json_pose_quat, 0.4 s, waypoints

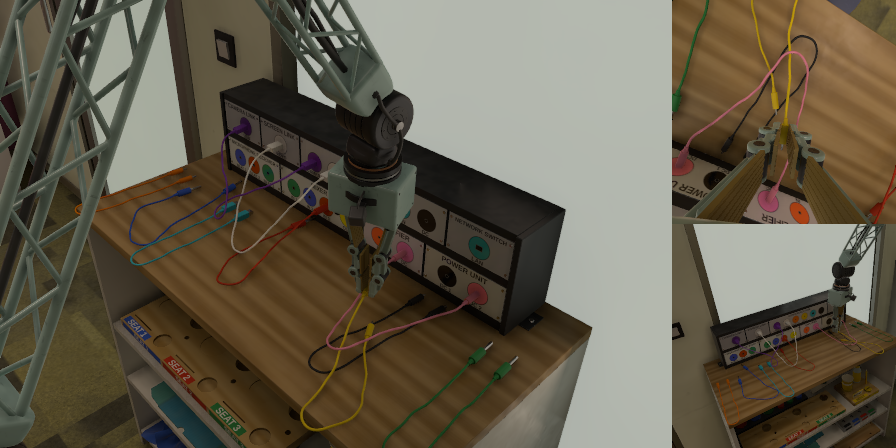R 75 -666 89, 7 -7 -100, 94 33 4, 10. Base. Camera -547 -4 817, 61 -57 -56, -69 -73 0
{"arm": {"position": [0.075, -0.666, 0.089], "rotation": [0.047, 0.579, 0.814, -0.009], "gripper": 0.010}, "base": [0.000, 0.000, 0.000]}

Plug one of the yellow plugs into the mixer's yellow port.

{"arm": {"position": [0.206, -0.733, 0.153], "rotation": [0.080, 0.661, 0.745, 0.034], "gripper": 0.000}}
